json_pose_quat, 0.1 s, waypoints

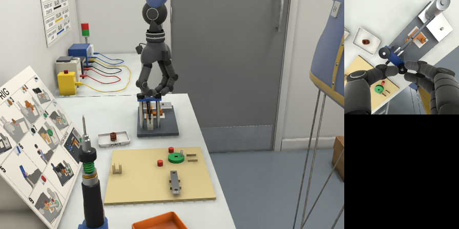R 672 -134 136, 0 1 -100, -70 -71 0, 13, tips 0 -19 158, 15 16 160, -15 17 161. Camera 622 989 520, 0 -93 -38, -100 0 -1
{"arm": {"position": [0.672, -0.134, 0.136], "rotation": [0.003, -0.926, 0.378, 0.002], "gripper": 0.013, "thumb": [0.000, -0.019, 0.158], "index": [0.015, 0.016, 0.160], "middle": [-0.015, 0.017, 0.161]}}

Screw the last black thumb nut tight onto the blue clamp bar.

{"arm": {"position": [0.674, -0.136, 0.136], "rotation": [0.000, -0.726, 0.688, 0.005], "gripper": 0.000, "thumb": [0.000, -0.006, 0.151], "index": [0.015, 0.005, 0.154], "middle": [-0.015, 0.004, 0.153]}}
